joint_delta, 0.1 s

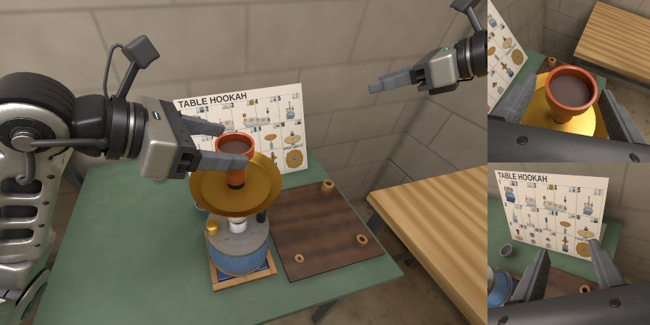R joints 83 68 -71 89 -67 53 -31, 571 -289 369, 58 58 -57, 71 -70 0, 46. L joints 34 24 -20 137 -116 85 3, 379 25 357, 39 -79 -47, -90 -44 0, 74. Torso joints 412. Base. Head 0 43. Camera 123 0 560, 73 0 -68, 0 -100 0

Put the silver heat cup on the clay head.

L521536566491583520490500 B500500500 E499500
